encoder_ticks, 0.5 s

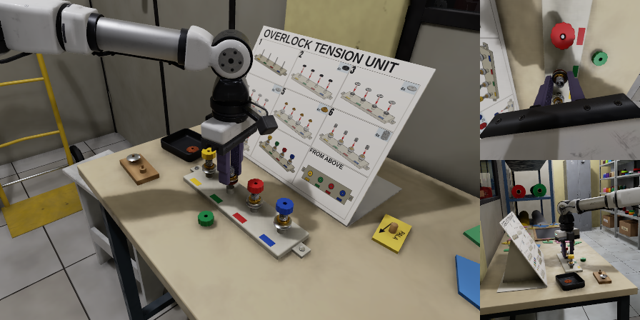R joints -52 93 98 90 87 82 -146, 794 70 58, 0 -1 -100, -95 -32 0, 29. Torso joints 597. Camera 478 -341 417, 54 65 -54, 78 -62 3
1456,3101,3161,3071,3039,2979,386,29,597

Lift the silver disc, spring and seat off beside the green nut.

1469,3096,3158,3039,3013,3001,408,25,597
